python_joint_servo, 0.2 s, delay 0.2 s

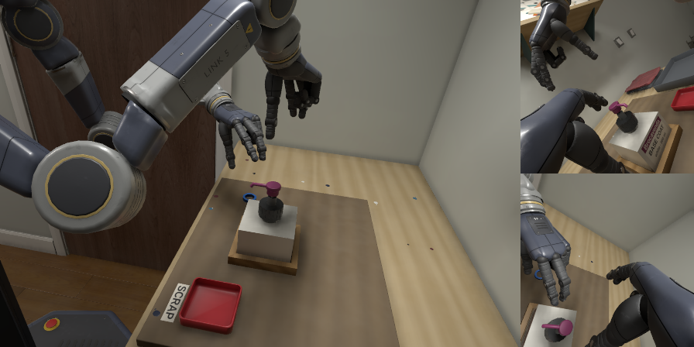R joints 10 74 -37 70 58 -89 -19, 602 -22 304, 9 0 -100, 54 84 5, 96, tips 15 -12 123, 24 105 124, 6 106 125, -10 40 66, -21 39 60. L joints 28 26 -30 94 69 -68 -50, 536 55 181, 30 -49 -82, -43 70 -57, 96, tips 15 12 123, 23 -106 124, 6 -106 125, -10 -40 66, -21 -39 60. Torso joints 591. Base. Camera 500 -583 514, 10 86 -49, 99 -7 8
right.servo_j([0.175, 1.285, -0.651, 1.220, 1.004, -1.559, -0.333])
right.gripper.move(0.096)
right.move_thumb(0.015, -0.012, 0.123)
right.move_index(0.024, 0.105, 0.124)
right.move_middle(0.006, 0.106, 0.125)
right.move_ring(-0.010, 0.040, 0.066)
right.move_little(-0.021, 0.039, 0.060)
left.servo_j([0.489, 0.458, -0.518, 1.647, 1.208, -1.190, -0.877])
left.gripper.move(0.096)
left.move_thumb(0.015, 0.012, 0.123)
left.move_index(0.023, -0.106, 0.124)
left.move_middle(0.006, -0.106, 0.125)
left.move_ring(-0.010, -0.040, 0.066)
left.move_little(-0.021, -0.039, 0.060)
torso.move(0.591)
base.move(0.000, 0.000, 0.000)

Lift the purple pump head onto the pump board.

right.servo_j([0.254, 1.288, -0.749, 1.190, 1.135, -1.546, -0.336])
right.move_middle(0.005, 0.106, 0.125)
left.servo_j([0.489, 0.457, -0.518, 1.646, 1.208, -1.190, -0.879])
left.move_middle(0.005, -0.106, 0.125)
left.move_little(-0.022, -0.039, 0.059)
